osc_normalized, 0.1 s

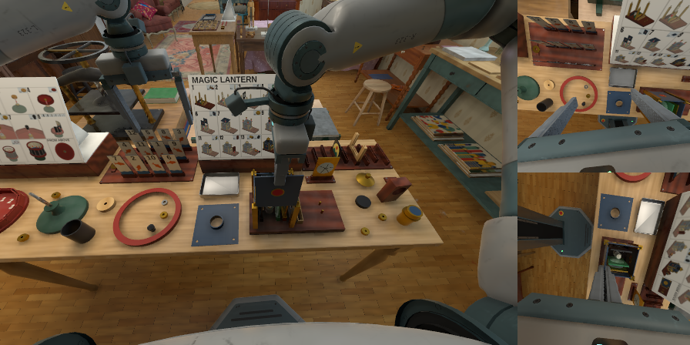R 398 -74 270, 0 0 -100, 100 -5 0, 2. L 583 219 309, 0 0 -100, 18 -98 0, 128. Base. Camera 133 -5 608, 65 -5 -76, -8 -100 0

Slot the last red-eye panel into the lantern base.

[0.000, 0.000, 0.000, 0.000, 0.000, 0.000, 0.99, 0.000, 0.000, 0.000, 0.000, 0.000, 0.000, -1.00, 0.000, 0.000, 0.000]
